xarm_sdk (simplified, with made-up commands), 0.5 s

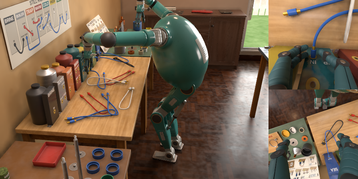R 328 -177 300, 0 0 -100, 0 100 0, 126, tips 0 -75 146, 12 74 147, -12 74 147. L 539 332 71, 8 2 -100, -25 97 0, 27, tips 0 23 145, 12 -21 147, -12 -21 146. Base. Camera -460 1879 821, 34 -82 -45, -93 -38 -2
right.set_servo_cartesian([327.6, -176.6, 300.4, 180.0, 0.2, -180.0])
right.set_gripper_position(850)
right.move_thumb(0.0, -74.9, 145.6)
right.move_index(11.5, 73.6, 146.7)
right.move_middle(-11.5, 73.6, 146.7)
left.set_servo_cartesian([538.6, 332.1, 70.9, 180.0, 4.8, -165.5])
left.set_gripper_position(179)
left.move_thumb(0.0, 22.6, 145.2)
left.move_index(11.5, -21.1, 146.6)
left.move_middle(-11.5, -21.0, 146.3)
base.move(0.0, 0.0, 0.0)

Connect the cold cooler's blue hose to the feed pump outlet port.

right.set_servo_cartesian([327.2, -176.3, 300.5, 179.9, 0.2, -180.0])
left.set_servo_cartesian([538.2, 332.3, 73.9, 180.0, 4.8, -165.4])
left.move_thumb(0.0, 22.0, 145.3)
left.move_index(11.5, -20.7, 146.7)
left.move_middle(-11.5, -21.4, 146.2)
base.move(-0.3, 0.0, 0.0)
